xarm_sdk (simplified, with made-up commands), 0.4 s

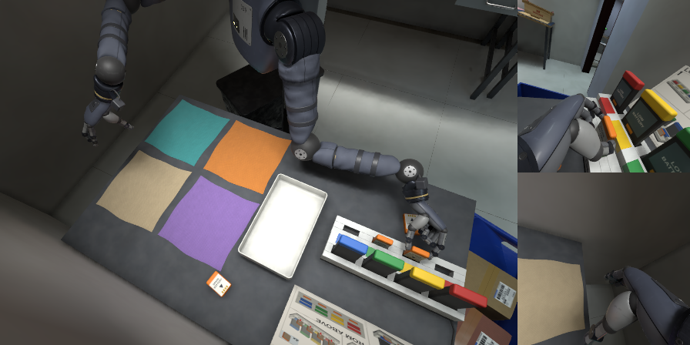R 623 21 200, 0 0 -100, 100 0 0, 96, tips 15 -12 123, 21 106 124, 4 106 125, -13 107 122, -28 104 102. L -10 767 86, 72 49 -50, 56 -83 0, 26, tips 14 -19 124, 15 -74 125, 6 -45 63, -10 -43 56, -22 -42 51. Base. Camera 425 732 891, -18 -45 -88, -88 48 -6
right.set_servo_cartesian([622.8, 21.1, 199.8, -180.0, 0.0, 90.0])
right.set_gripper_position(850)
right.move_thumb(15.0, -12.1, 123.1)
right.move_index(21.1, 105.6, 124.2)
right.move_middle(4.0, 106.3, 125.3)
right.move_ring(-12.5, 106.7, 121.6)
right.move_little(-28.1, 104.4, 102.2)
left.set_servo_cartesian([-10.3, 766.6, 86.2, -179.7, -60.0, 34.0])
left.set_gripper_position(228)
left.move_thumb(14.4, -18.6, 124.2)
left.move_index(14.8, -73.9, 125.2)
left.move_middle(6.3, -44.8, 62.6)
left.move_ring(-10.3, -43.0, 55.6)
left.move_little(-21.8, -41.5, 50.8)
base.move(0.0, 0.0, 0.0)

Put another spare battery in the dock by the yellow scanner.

right.set_servo_cartesian([622.9, 20.9, 199.7, -180.0, 0.0, 90.0])
left.set_servo_cartesian([-10.7, 766.2, 81.2, -179.7, -60.0, 34.0])
left.set_gripper_position(96)
left.move_thumb(16.3, -36.5, 120.4)
left.move_index(17.7, -55.3, 121.0)
left.move_ring(-10.4, -43.3, 55.1)
left.move_little(-21.1, -40.7, 51.6)
